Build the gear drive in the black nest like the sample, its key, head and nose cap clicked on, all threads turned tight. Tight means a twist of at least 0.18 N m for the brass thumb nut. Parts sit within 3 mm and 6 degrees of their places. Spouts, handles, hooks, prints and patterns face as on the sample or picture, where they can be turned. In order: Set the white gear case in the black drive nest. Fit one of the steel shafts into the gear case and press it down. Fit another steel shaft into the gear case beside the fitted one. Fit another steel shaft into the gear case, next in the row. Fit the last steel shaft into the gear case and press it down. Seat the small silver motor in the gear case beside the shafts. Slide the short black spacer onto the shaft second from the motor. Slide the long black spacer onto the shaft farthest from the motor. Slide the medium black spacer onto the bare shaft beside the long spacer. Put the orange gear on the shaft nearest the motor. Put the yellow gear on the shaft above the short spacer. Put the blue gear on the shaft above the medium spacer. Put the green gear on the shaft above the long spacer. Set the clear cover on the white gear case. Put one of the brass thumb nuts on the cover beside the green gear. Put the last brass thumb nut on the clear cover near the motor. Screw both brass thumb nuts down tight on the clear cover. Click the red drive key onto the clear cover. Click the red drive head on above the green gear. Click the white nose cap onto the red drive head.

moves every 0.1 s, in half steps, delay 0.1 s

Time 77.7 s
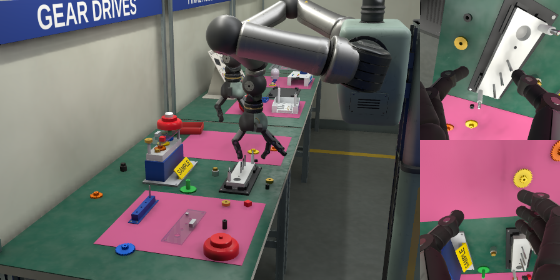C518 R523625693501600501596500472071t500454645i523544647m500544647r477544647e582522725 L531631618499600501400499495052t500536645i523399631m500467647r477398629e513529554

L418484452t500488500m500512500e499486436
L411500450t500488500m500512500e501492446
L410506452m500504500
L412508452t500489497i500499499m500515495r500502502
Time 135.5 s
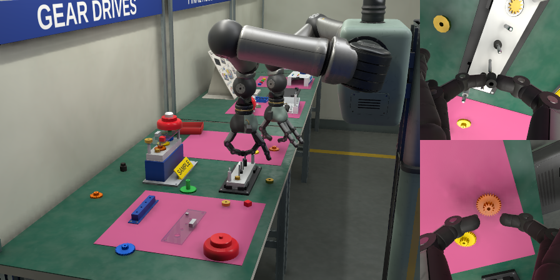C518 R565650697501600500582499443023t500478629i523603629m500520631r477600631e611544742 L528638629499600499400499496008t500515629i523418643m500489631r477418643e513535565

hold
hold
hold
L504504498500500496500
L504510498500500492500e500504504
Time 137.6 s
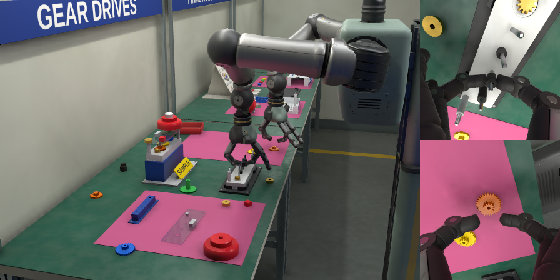C518 R565650697501600500582499443023t500478629i523603629m500520631r477600631e610544742 L528649629503600498400503496008t500515629i523418643m500489631r477418643e513542567

L502510498
hold
hold
Lt500498499m500503499
L500498498t500499500m500501500
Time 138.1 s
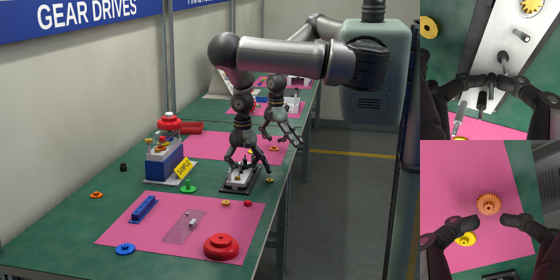C518 R565650697501600500582499443023t500478629i523603629m500520631r477600631e610544742 L528651629503600499400503496009t500515629i523418643m500489631r477418643e513543567

Lt500501500m500499500
L502496498
Lt500502500m500499500
L502494496t500502500m500499500
Lt500506500i500499499m500494499r500499499
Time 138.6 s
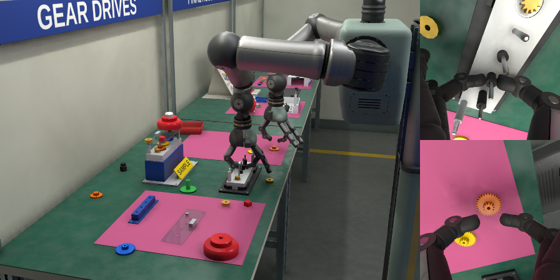C518 R565650697501600500582499443023t500478629i523603629m500520631r477600631e610544742 L528650629503600499400503496012t500517629i523418643m500488631r477418643e513543567

Lt500506500i500489494m500493499r500490494
Lt500504500i500485490r500487492
Lt500501500i500485490r500488493
R502502498 L502496500i500490492r500491494
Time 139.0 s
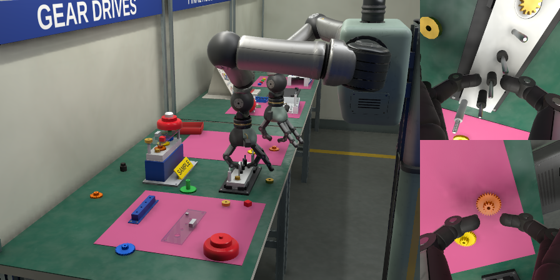C518 R565650697501600500582499443023t500478629i523603629m500520631r477600631e610544742 L528650629503600499400503496023t500522629i523405635m500481630r477407636e513542567

R502514498e496514500 L502488498t500499500i500493495r500492494
R502528498e494526500 L500472496r500493495
R502532498e490528498 L491448484500502500500i500498498
R500528498 L480430469500504500500i500499499
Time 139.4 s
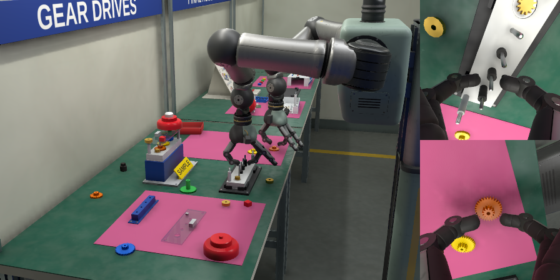C518 R565656697501600500582499443023t500478629i523603629m500520631r477600631e610548742 L527644628503600499400503497023t500521629i523398630m500481630r477398630e513538565

R502516498 L465430446500506500500
L454444428500508500500r500498498
L446460417500506500500r500498498e500466414
L444472413500506500500e504474412
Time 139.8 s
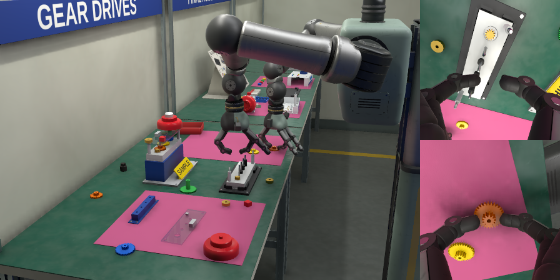C518 R565658697501600500582499443023t500478629i523603629m500520631r477600631e609549742 L518631614503600499400503502023t500521629i523397629m500481630r477399631e512529548

L442480413500506502500e508480416
L439486411500506502500
L441492411500506500500
L439494409500506500500
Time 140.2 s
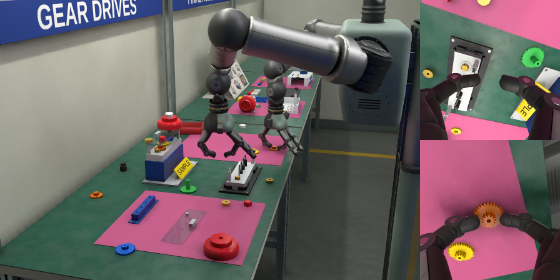C518 R565658697501600500582499443023t500478629i523603629m500520631r477600631e610549742 L504628594502600499400502507023t500521629i523397629m500481630r477399631e514526528

L441494411500506502500r500497497
L441494411500506502500e519496439
L441494409500506502500e519498447
L439494409500506502500e520500451
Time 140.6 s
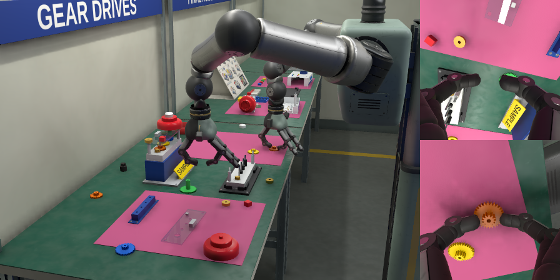C518 R565658697501600500582499443023t500478629i523603629m500520631r477600631e610549742 L491627575501600500401501512023t500521629i523397629m500481630r477399631e519526513

L441494411500506500500e518500459
L442494413500506502500
L442494413500506502500
L439494411500506502500
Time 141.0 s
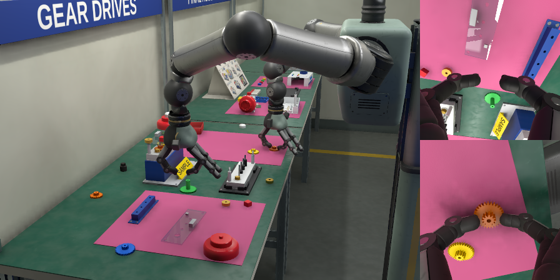C518 R565658697501600500582499443023t500478629i523603629m500520631r477600631e610549742 L477626555501600500401501516023t500521629i523397629m500481630r477399631e523526504

L439494409500506502500
L441494411498506502500
L441494411498506502500e498514496
L442494413500506500500
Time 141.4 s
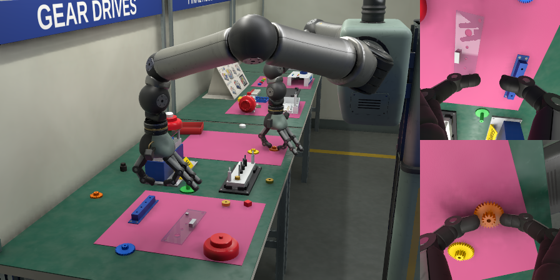C518 R565658697501600500582499443023t500478629i523603629m500520631r477600631e610549742 L463625535500600500402500521023t500521629i523397629m500481630r477399631e524528500

L442494413500506502500
L444494417500506502500
L452494428500506502500e481522523
L463496442498506502500
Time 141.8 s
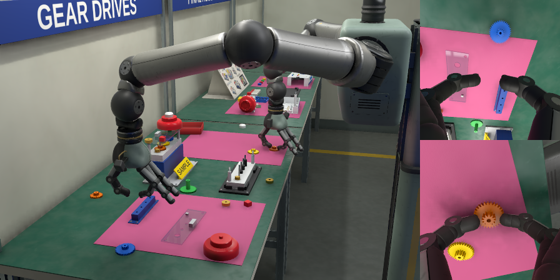C518 R565658697501600500582499443023t500478629i523603629m500520631r477600631e610549742 L451624517500600501403500525023t500521629i523397629m500481630r477399631e522532503

L480496469498504502500
hold
hold
hold
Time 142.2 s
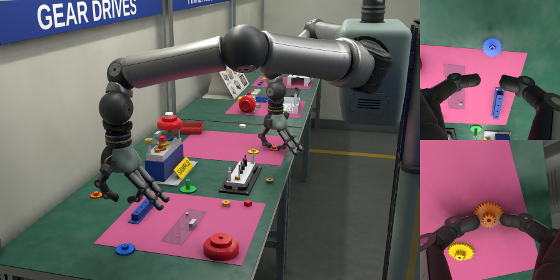C518 R565658697501600500582499443023t500478629i523603629m500520631r477600631e610549742 L448624513500600501404499527023t500521629i523397629m500481630r477399631e520533505

L502498500
hold
R500500500
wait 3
R502500502
R504500502t500500499
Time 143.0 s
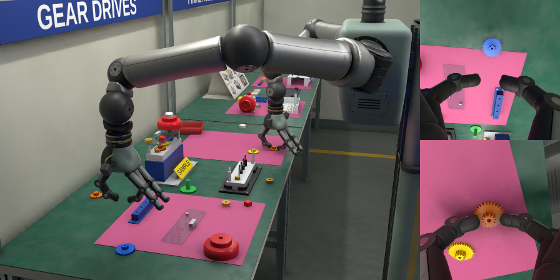C518 R565658697501600500582499443023t500478629i523603629m500520631r477600631e610549742 L448624513499600500404499527023t500521629i523397629m500481630r477399631e520533505

R504500502
Rm500501500
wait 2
Rt500503500m500497500r500502498
Rt500505500m500495500
hold
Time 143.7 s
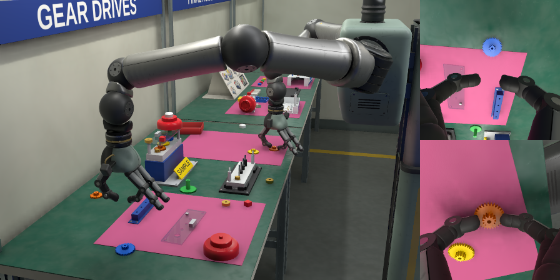C518 R565658697501600500582499443021t500479628i523603629m500519630r477600631e610549742 L448624513499600500404499527023t500521629i523397629m500481630r477399631e520533505

Rm500495500
Rt500498500m500495500
hold
Rm500495500
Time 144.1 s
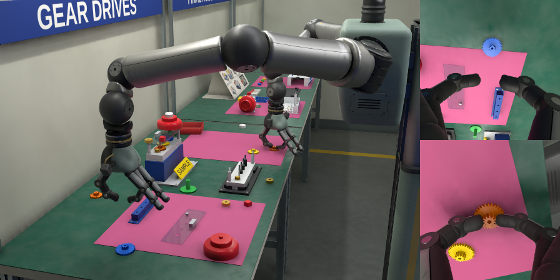C518 R565658697501600500582499443013t500482629i523603629m500513630r477600632e610549742 L448624513499600500404499527023t500521629i523397629m500481630r477399631e520533505

Rm500495500
Rm500495500
Rt500503500m500499499
Rt500505499i500496504m500497498r500500499
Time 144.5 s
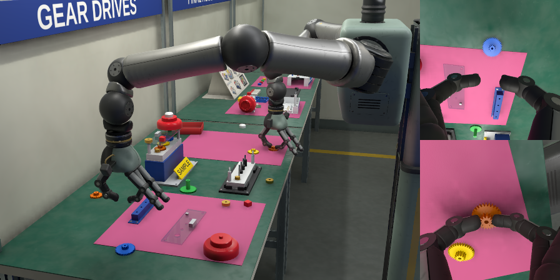C518 R565658697501600500582499443011t500479629i523603629m500509631r477600632e610549742 L448624513499600500404499527023t500521629i523397629m500481630r477399631e520533505

Rt500507498i500494505m500496497r500496503
R502496500t500505498i500494505r500494505
R502488500t500506498i500494505m500493496r500495504
R498478494i500494505r500497502
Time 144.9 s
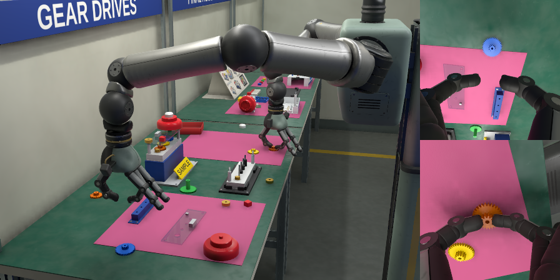C518 R565657697501600500582499443009t500482628i523597634m500510630r477593637e610549742 L448624513499600500404499527023t500521629i523397629m500481630r477399631e520533505

R493466480i500493505r500497502
R482460459i500494504
R471460435r500497502e423476474
R464466418i500496503e402470463
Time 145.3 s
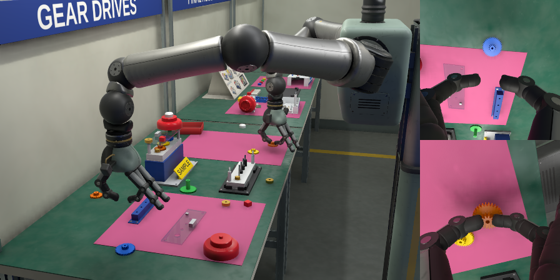C518 R562650691501600500582500443009t500483629i523590639m500510630r477590639e601545739 L448624513499600500404499527023t500521629i523397629m500481630r477399631e520533505

R460470412i500495503e398476453
R459470408i500496502
R461470408i500499500
R461472410i500499500
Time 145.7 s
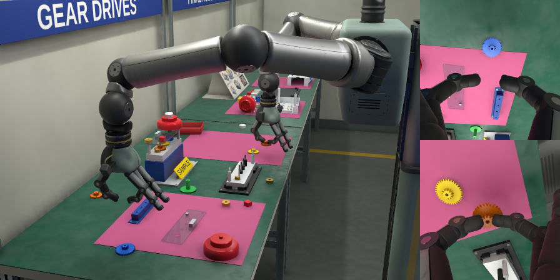C518 R552644671501600501582500443009t500483629i523585642m500510630r477588641e580540728 L448624513499600500404499527023t500521629i523397629m500481630r477399631e520533505

R460472412i500497502r500499500
R459472410e424466420
R459472410i500496502r500499501e432452413
R459472410i500499500r500496502e442466417
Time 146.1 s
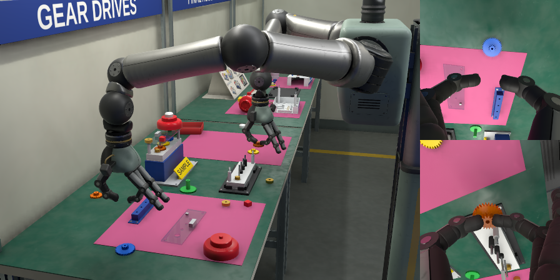C518 R543638652501600501582500443009t500483629i523583644m500510630r477586641e563533711 L448624513499600500404499527023t500521629i523397629m500481630r477399631e521533505

R459472410e448482416
R460474412i500499500r500499500
R459478410i500497501r500499500
R462490412r500497501
